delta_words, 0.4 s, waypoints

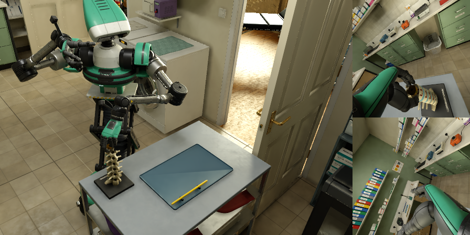R -336 489 1161, 94 -10 -32, -29 24 -92, 96, tips 15 -12 123, 21 106 124, 4 106 125, -13 107 122, -28 104 102. L -273 945 1135, 0 100 1, 40 -1 92, 33, tips 15 -23 124, 24 -70 125, 7 -71 125, -10 -41 63, -22 -40 58. Base. Camera 1190, 3 56 83, 100 -5 0

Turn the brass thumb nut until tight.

R left 1 L right 1 ccw 46 close 1t500500500i500500500m500500500r500500503l500500500 B500500500
